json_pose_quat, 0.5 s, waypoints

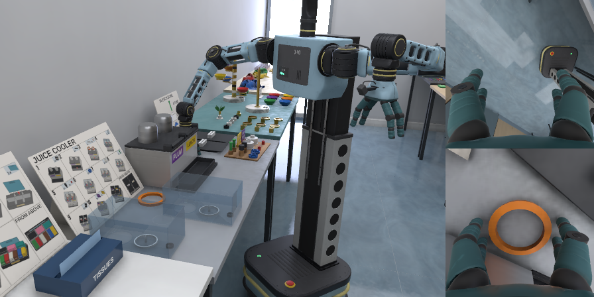R 385 -441 14, 1 0 -100, -98 19 -1, 112, tips 19 -66 131, 19 66 131, -19 66 131, -19 -66 131. L 235 527 378, 0 0 -100, 0 -100 0, 112, tips 19 66 131, 19 -66 131, -19 -66 131, -19 66 131. Base. Camera 1141 1233 677, -47 -82 -33, -87 50 2
{"right": {"position": [0.385, -0.441, 0.014], "rotation": [0.001, -0.637, 0.771, -0.003], "gripper": 0.112, "thumb": [0.019, -0.066, 0.131], "index": [0.019, 0.066, 0.131], "middle": [-0.019, 0.066, 0.131], "ring": [-0.019, -0.066, 0.131]}, "left": {"position": [0.235, 0.527, 0.378], "rotation": [0.000, 1.000, 0.000, -0.001], "gripper": 0.112, "thumb": [0.019, 0.066, 0.131], "index": [0.019, -0.066, 0.131], "middle": [-0.019, -0.066, 0.131], "ring": [-0.019, 0.066, 0.131]}, "base": [0.000, 0.000, 0.000]}

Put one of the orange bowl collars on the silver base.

{"right": {"rotation": [-0.004, -0.634, 0.773, -0.005], "gripper": 0.035, "thumb": [0.019, -0.028, 0.131], "index": [0.019, 0.014, 0.128], "middle": [-0.019, 0.013, 0.128], "ring": [-0.019, -0.014, 0.128]}}
